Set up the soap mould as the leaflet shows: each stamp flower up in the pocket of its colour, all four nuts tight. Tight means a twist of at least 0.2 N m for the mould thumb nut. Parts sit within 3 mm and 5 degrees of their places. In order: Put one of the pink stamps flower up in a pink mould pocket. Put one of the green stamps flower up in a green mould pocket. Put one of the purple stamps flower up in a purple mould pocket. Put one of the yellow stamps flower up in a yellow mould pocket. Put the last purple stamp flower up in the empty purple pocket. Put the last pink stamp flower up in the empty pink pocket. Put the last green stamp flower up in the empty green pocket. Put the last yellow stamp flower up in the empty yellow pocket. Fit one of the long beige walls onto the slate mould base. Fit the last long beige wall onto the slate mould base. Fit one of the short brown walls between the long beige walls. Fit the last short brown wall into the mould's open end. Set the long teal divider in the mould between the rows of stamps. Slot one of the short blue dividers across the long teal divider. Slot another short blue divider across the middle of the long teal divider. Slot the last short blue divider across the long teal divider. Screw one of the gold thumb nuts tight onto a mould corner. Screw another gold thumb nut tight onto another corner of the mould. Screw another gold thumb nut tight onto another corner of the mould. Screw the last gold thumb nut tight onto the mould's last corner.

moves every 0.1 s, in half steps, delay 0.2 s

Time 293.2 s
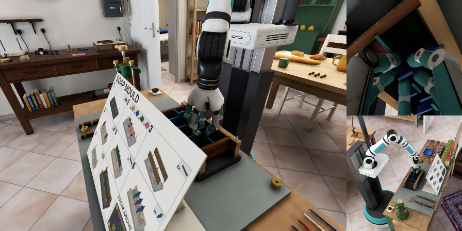C531 R524585367498600504450496586027t500479647i520493646m513518647r488517647l479493646e546439419

R502462504499498498500t500496500i504499500m502503500r497503500l496499500
R506446499499490498500t500492500i507498500m504506500r495506500l493498500
R511442495500478500500t500490500i510497500m506508500r494508500l490497500
R522448486500456500500t500489500i511496500m507510500r493510500l489496500
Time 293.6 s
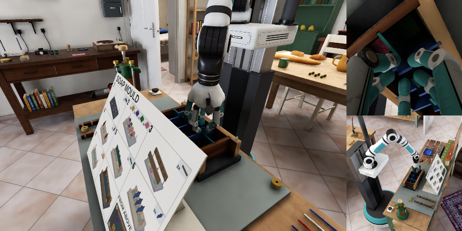C531 R524579367499600504447496585033t500475647i523493646m514520646r486520646l477493646e547435423

R532460479501434497500t500491500i509497500m506508500l491497500
R541472473500422496500i506498500
R545484469498418496500
R548494470499416498500
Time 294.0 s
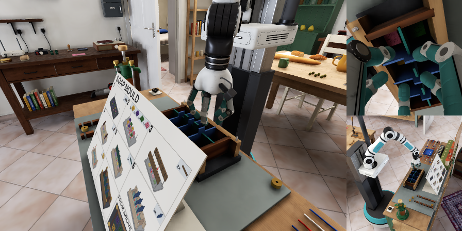C531 R529570363499600503420497560055t500464647i533489646m521529646r479528646l467489646e552431425

R548500470501416497500
R547502468501416497500
R547506468498416496500
R549510467498418496500
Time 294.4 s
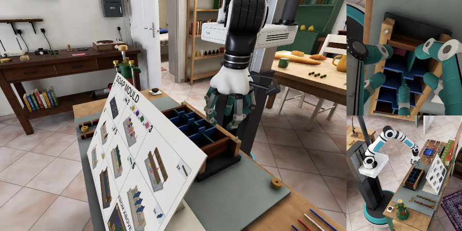C531 R541570354499600503400499492058t500463647i535489646m522530646r479529646l465489646e557433421

R549512467499418498500
R548514470499416498500
R547516468499416498500
R547520468499418498500
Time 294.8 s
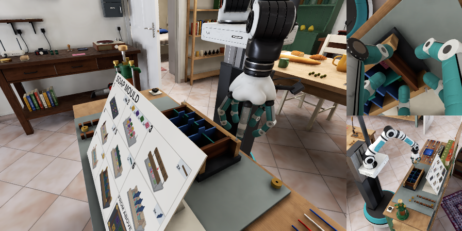C531 R550572347499600502420500441058t500463647i535489646m522530646r479529646l465489646e562437417

R547522468499418498500
R547524468497418499500
R546526471497418499500
R544532471499418498500
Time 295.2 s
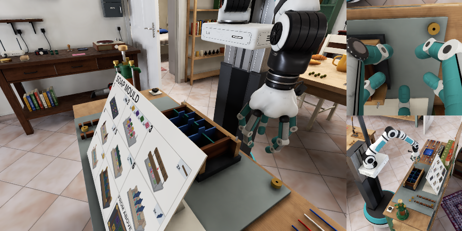C531 R560577340499600501470501405058t500463647i535489646m522530646r479529646l465489646e567444412

R541540473499422498500
R534544478497432499500
R526544484497444499500
R516542493499466498500
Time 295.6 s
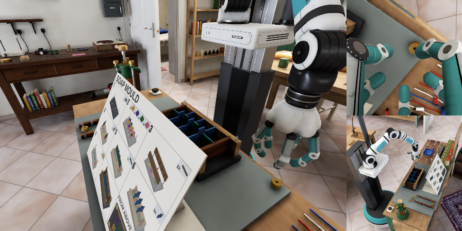C531 R570586333500600501530501404058t500463647i535489646m522530646r479529646l465489646e571453406

R508536499500488500500
R503520501498498501500
hold
hold
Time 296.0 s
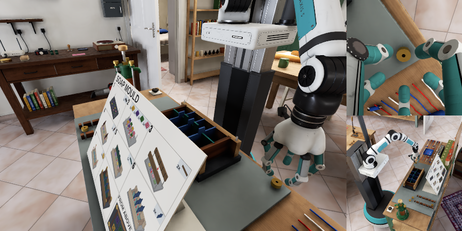C531 R573595331500600500549500413058t500463647i535489646m522530646r479529646l465489646e572460404

hold
R501498502
R501506502t500504500i497501500m498497500r502497500l503501500
R499520503t500507500i494502500m496495500r504495500l506502500
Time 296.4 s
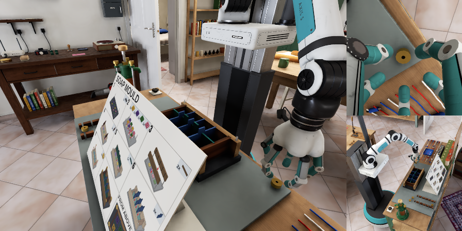C531 R573595331500600500549500413058t500463647i535489646m522530646r479529646l465489646e572460404

R499532503t500510500i491503500m494492500r506492500l509503500
R499538503t500511500i489504500m493491500r507491500l511504500
R499534503t500512500i489504500m493490500r507490500l511504500
R499524503t500512500i489504500m493490500r507490500l511504500
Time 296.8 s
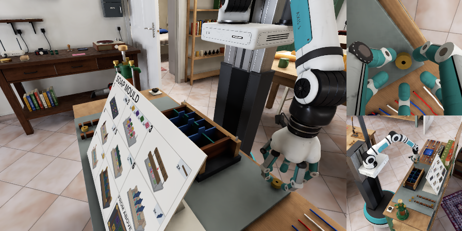C531 R572601331500600500549500413041t500472647i527491647m517523647r484523647l473491647e572465402

R500514504t500502499i497501499m498497499r502497499l503501499
Rt500506497i492503496m495493496r505493496l508502496
Rt500510494i486504492m491488491r509488491l514504492
R501498502t500514493i482505490m489485490r511485490l518506490
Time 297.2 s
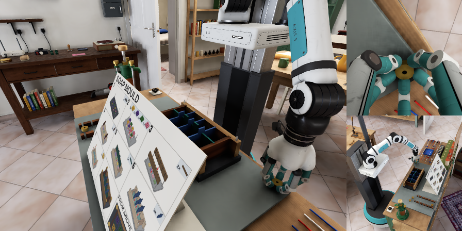C531 R572605331500600500549500413024t500480646i519494646m512517646r488516646l481494646e572468401

Rt500512494i484505491l516506491
hold
hold
hold
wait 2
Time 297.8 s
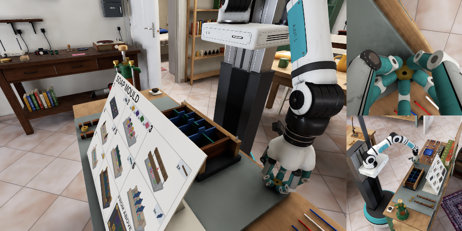C531 R572605331500600500549500413021t500483645i517495645m512515645r489515645l483494645e572468401

R501478502
R500456504500498500500
R497432508500490500500i484504492m489487491l514507492
R492418512500478500500
R484412518500456500500
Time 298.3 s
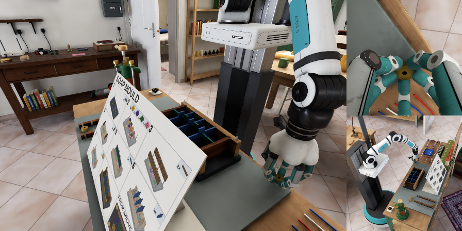C531 R572597332500600500552500415021t500483645i517495645m511515645r489515645l483494645e572461403

R477418528500434500500
R472436535500418500500
R468456541500410500500
R464472542501408502500
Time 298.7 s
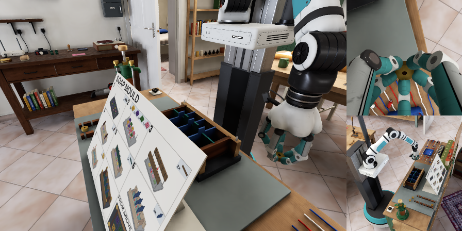C531 R566579338500600499589499454021t500483645i517495646m511515645r489515645l483494645e569446410

R464482542501406502500
R464490542501406502500
R465496544500406500500
R464500542500406500500
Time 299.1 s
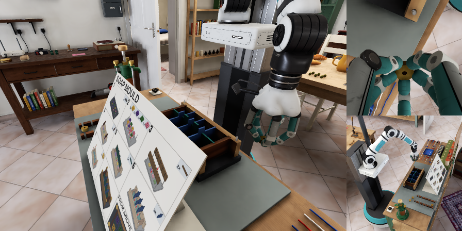C531 R558576347500600500597500523021t500483645i517495646m511515645r489515645l483494645e565439415

R466502542501408502500
R471504537501418502500
R476506530500430500500
R483508521500448500500
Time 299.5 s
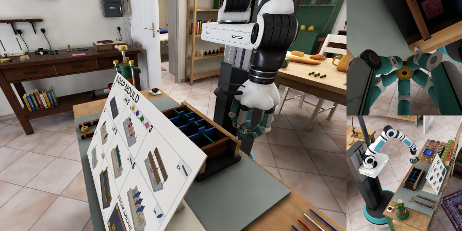C531 R551578355500600500563500577021t500483645i517495646m511515645r489515645l483494645e561435418

R489508514500468500500m488488491l515508491
R497504508500484500500
R500500504i484503490
hold
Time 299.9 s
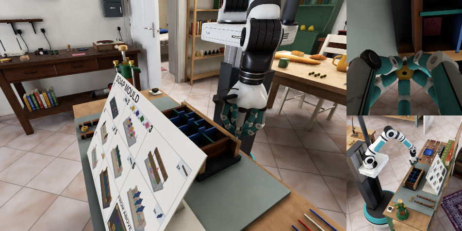C531 R549579357500600500546500589021t500483645i517495645m511516645r489515646l482495645e560436418

hold
R501502502
R501506502
R501508502
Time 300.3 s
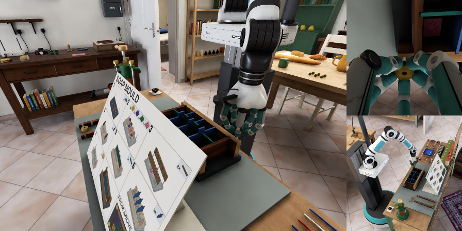C531 R549580357500600500545500589021t500483645i517495645m511516645r489515646l482495645e560436418

R501508502
R499506503
R499506503
R501504502
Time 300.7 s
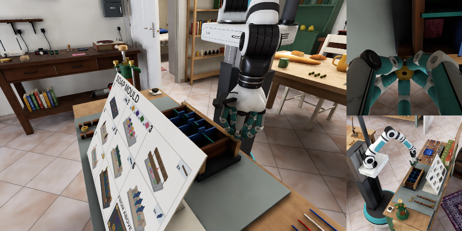C531 R549582357500600500545500589021t500483645i517495645m511516645r489515646l482495645e559437417

R501504502
Ri484503491r512486490l515508491
hold
hold
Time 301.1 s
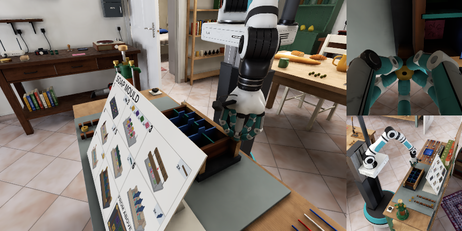C531 R549583357500600500545500589021t500483645i517495645m511516645r489515646l482495645e559438417

R502500504500502500500
R502504504500504500500
R501506502500512500500
R501504502500526500500
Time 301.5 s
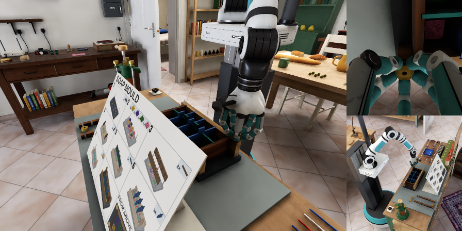C531 R549584357500600500548500588021t500483645i517495645m511516645r489515646l482495645e559439416

R502502504500556500500
R502500504500586500500
R502500504500600500500
R501500502500602500500
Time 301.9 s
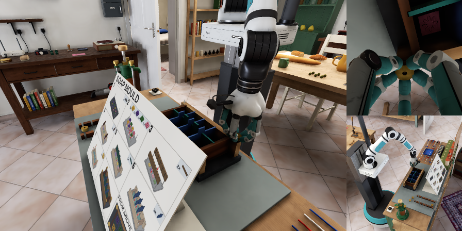C531 R549585357500600500584500555021t500483645i517495645m512515645r490515646l482495645e559439416

R501500502500602500500
R501500502500604500500
R501500502500604500500
R501500502500604500500i485504491m487489491r510485490
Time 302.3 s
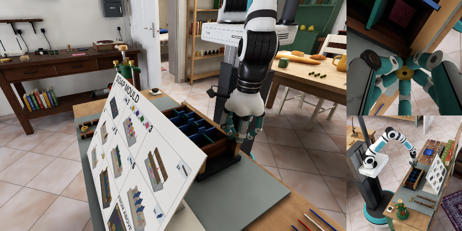C531 R549585357500600500598500480021t500483645i517495645m512515645r490515646l483495645e559439416

R503500501500602500500
R503500501500602500500
R501500502500604500500
R501500502500604500500
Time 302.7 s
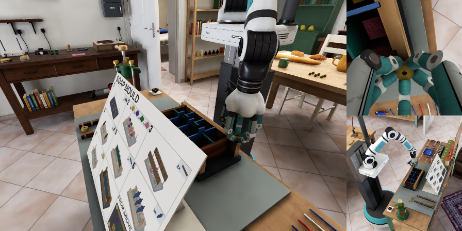C531 R549585357500600500555500417021t500483646i517495645m511516645r490515646l482495645e559439416

R501500502500602500500
R500500500500602500500
R500500500500604500500
R500500500498604501500
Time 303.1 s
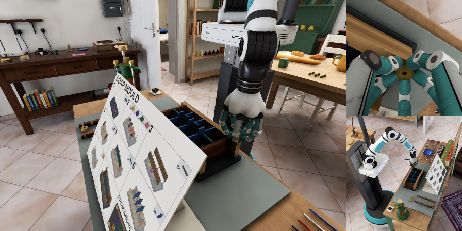C531 R549585357500600500481500402021t500483646i517495645m511516645r490515646l482495645e559439416

R500500500498602501500i485505491r510485490l515506491
R500500500499602498500
R500500500499604498500
R500500500500604500500
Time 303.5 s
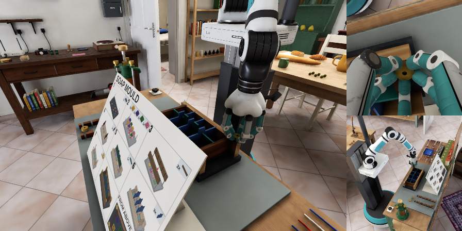C531 R549585357500600500417500444021t500483646i517495645m511516645r489515646l483494645e559439416

R500500500500602500500
R498500501498602501500
R499500503498604501500
R499500503500604500500
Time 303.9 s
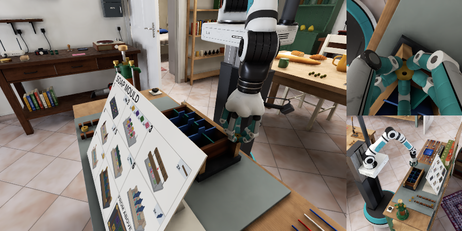C531 R549585357500600500402500519021t500483646i517495645m511516645r489515646l483494645e559439416

R499500503500604500500
R499500503500602500500i485504492l515508491
R499500503500602500500
R499500503500604500500
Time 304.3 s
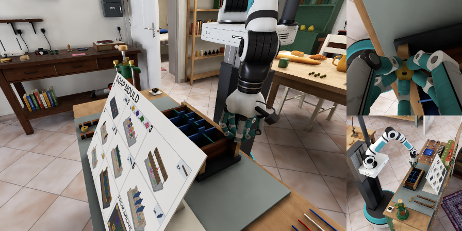C531 R549585357500600500443500582021t500483645i517495645m511516645r489515646l483494645e559439416

R499500503500584500500
R499500503500542500500
hold
hold
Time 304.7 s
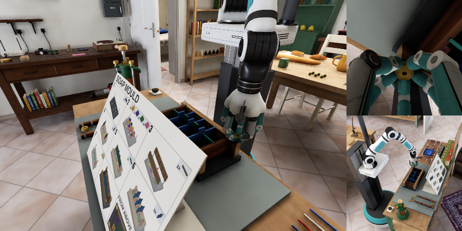C531 R549585357500600500488500599021t500483645i517495645m511516645r489515646l483495645e559439416

R502498504t500509495i488503493m490490493r509488492l512507493
R502498504498494501500t500503499i495501498m496496498r503495498l505503498
R499496503498482501500t500499500i500500499m500501500r499500500l499500500
R499496503500468500500i501500500r500501500
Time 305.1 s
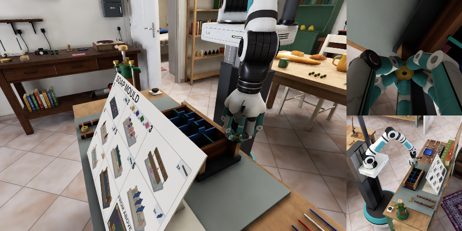C531 R549585357500600500487500599021t500483646i517495645m511516646r489515646l482495646e559439416

R501496502500438500500t500499499m501501499r500501499
R501496502500412500500l500501499
R502498504500400500500t500498500i502498500m502502500r499502500l498500500
R500498504500398500500t500497500i503498499r499503499l497499499
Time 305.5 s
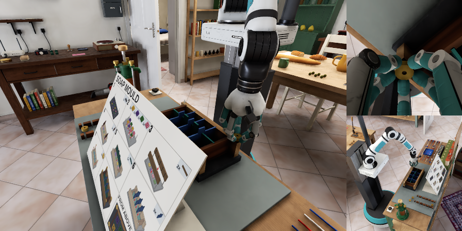C531 R549585357500600500446500584025t500481645i519495646m512517645r487516646l481494646e559439416

R499498503498398501500t500497500i502498500m501501501
R501498502498398501500r500502500l499500500
R501498502500398500500t500498500i501499501m501501500r499501501l499500501
R501498502500398500500t500498501i502499501m501501500r499501501l499499501
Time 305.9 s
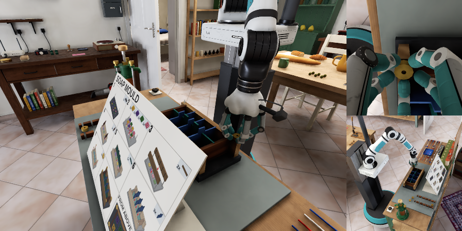C531 R549585357500600500402500522030t500477646i522493645m513519646r486519645l478493645e559439416

R501498502500398500500l499499501
R501498502500398500500m501501501l499499501
R501498502500398500500
R500498504500398500500
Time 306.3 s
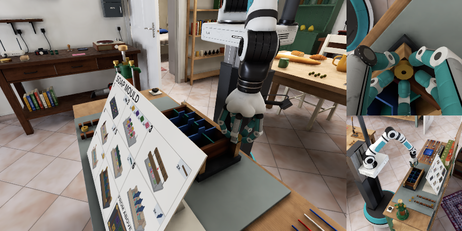C531 R549585357500600500420500439033t500475647i523493646m514520646r486520646l477492646e559439416

R500496504500398500500
R501496502500398500500
R501498502500398500500
R501500502498398501500
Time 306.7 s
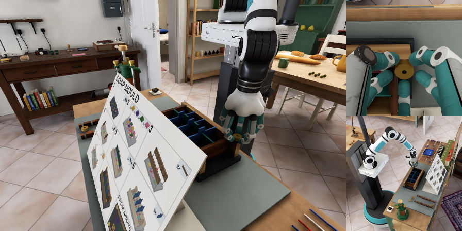C531 R549584357500600500486500401034t500475647i523492646m515520647r486520646l477492647e559439416

R501498502498398501500
R501496502500398500500
R501498502500398500500
R500498504500398500500
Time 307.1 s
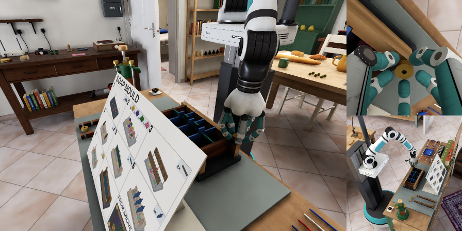C531 R549584357500600500551500414034t500475647i523492646m515520647r486520646l477492647e559439416

R500498504500398500500
R501498502498398501500
R501498502498398501500
R502498504500398500500
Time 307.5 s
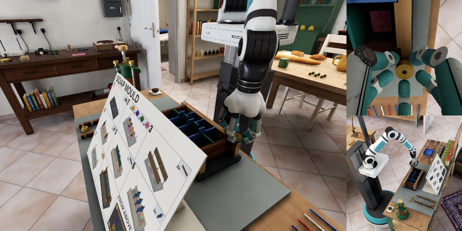C531 R549585357501600500597499474034t500475647i523492646m515520647r486520646l477492647e559439416

R501498502500398500500
R501498502498398501500
R501496502498398501500
R502496504500398500500
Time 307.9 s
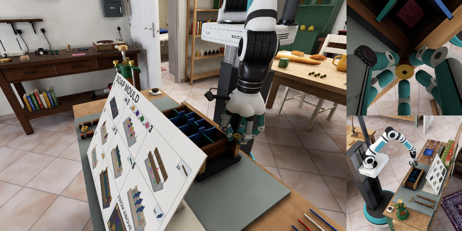C531 R549585357500600500582500558034t500475647i523492646m515520647r486520646l477492647e559439416

R501498502500418500500
R499498503498458501500
hold
R502498504500500500500
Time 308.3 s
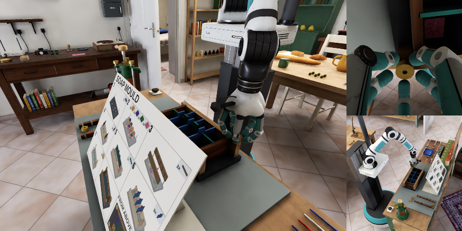C531 R549585357500600500546500589034t500475647i523492646m515520647r486520646l477492647e559439416

hold
R501498502
Rt500503500i498501501m498497500r501498501l503501500
R501500502500502500500t500505500i495502501m497495500r503496501l505502500
R502502504500508500500t500505500i496501500
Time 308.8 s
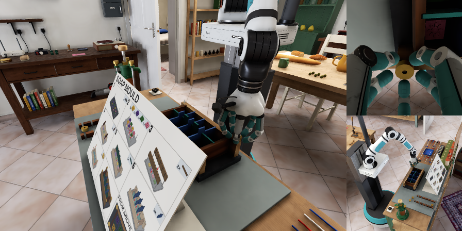C531 R549585357500600500546500589034t500475647i523492646m514520647r486520646l477492647e559439416

R502502504500516500500t500505500i494502500m497495500r504495500l505502500
R502500504500536500500t500505500i495502500m498498500r504495500l505502500
R501498502500570500500t500503498i494502497m496495497r504495497l506502497
R501498502500594500500t500508495i488504492m491489492r507490492l512503492
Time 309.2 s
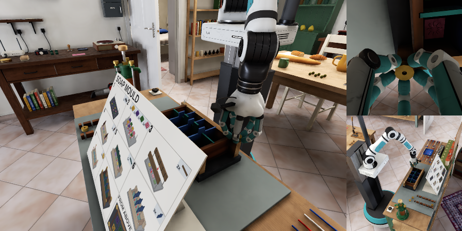C531 R549585357500600500555500584024t500481647i519494647m512516648r489516647l481494647e559439416

R502500504500602500500t500512492i482506488m487484488r510485488l518505488
R502498504500602500500
R501496502500602500500m488486490r509487491l516506491
R501496502500604500500
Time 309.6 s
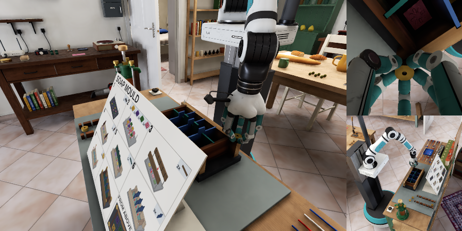C531 R549586357500600500596500529020t500482646i517494646m512515646r490514646l483494646e559439416

R502496504500604500500
R502496504500602500500
R501496502500602500500
R501496502500604500500
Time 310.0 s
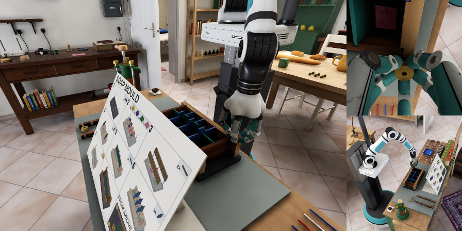C531 R549586357500600500584500445020t500482646i517494646m511515646r489514646l483494646e559439416

R502496504500604500500
R502496504500602500500
R501496502500602500500
R501496502500604500500
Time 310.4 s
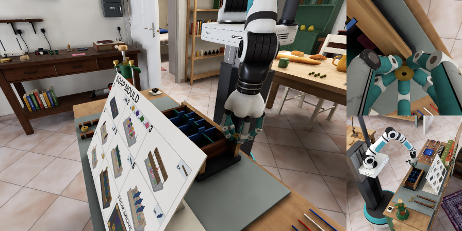C531 R549586357500600500521500402021t500482646i517495646m511515646r489514646l483494646e559439416

R501496502500604500500
R501496502500602500500
R501496502500602500500
R501496502498604501500t500511494i484504490l516507490
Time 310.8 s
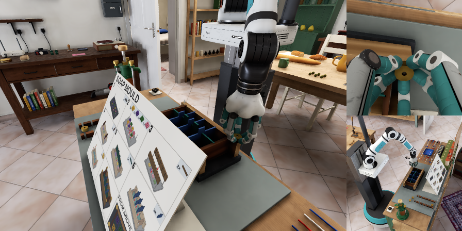C531 R549586357500600500446500416020t500482646i517495646m511515646r489514646l483494646e559440415

R501496502498604501500
R501496502499602498500
R501496502499602498500
R501496502500604500500
